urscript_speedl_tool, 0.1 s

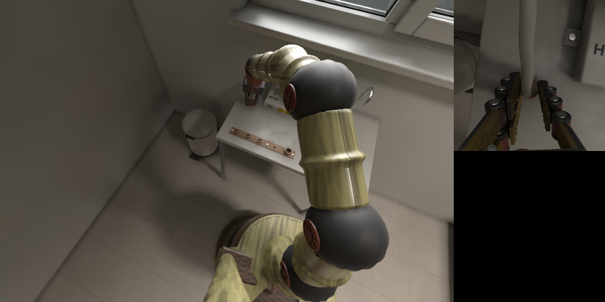R 126 752 635, 6 97 25, 97 0 -23, 22. Base. Camera 1503, 0 90 43, 100 0 0

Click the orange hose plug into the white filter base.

speedl(in_tool([0.018, -0.001, -0.069, 0.00, 0.00, 0.00]), a=5)
rq_move(231)
set_base([0.000, 0.000, 0.00])
